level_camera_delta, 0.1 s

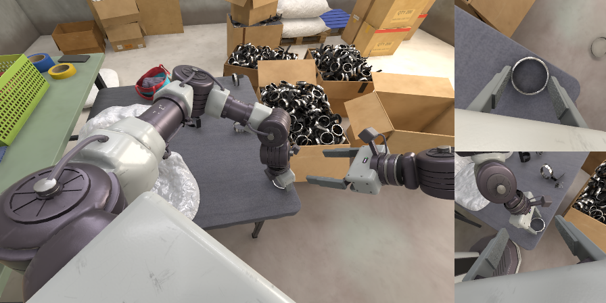R 248 435 281, -54 68 50, 63 -6 78, 92. L 198 627 344, 31 94 14, 43 0 -90, 71. Camera 641, 0 80 61, 100 0 0

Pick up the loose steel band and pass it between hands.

R500500500 L500494499499499499491
